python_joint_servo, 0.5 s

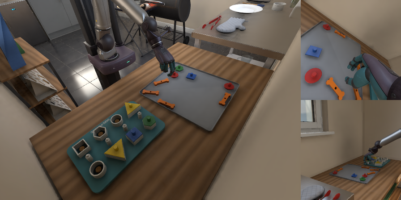R joints -20 13 -7 108 -20 24 32, 543 101 105, 0 0 -100, 100 -5 0, 26, tips 15 26 125, 24 67 126, 7 67 125, -10 40 66, -22 39 60. Torso joints 537. Base. Camera 1000 -356 564, -56 41 -72, 64 77 -7
arm.servo_j([-0.348, 0.228, -0.122, 1.885, -0.349, 0.427, 0.560])
arm.gripper.move(0.026)
arm.move_thumb(0.015, 0.026, 0.125)
arm.move_index(0.024, 0.067, 0.126)
arm.move_middle(0.007, 0.067, 0.125)
arm.move_ring(-0.010, 0.040, 0.066)
arm.move_little(-0.022, 0.039, 0.060)
torso.move(0.537)
base.move(0.000, 0.000, 0.000)

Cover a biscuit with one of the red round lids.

arm.servo_j([-0.674, 0.288, -0.196, 1.923, -0.638, 0.446, 1.054])
arm.move_index(0.023, 0.067, 0.126)
arm.move_middle(0.006, 0.068, 0.125)
arm.move_ring(-0.010, 0.041, 0.066)
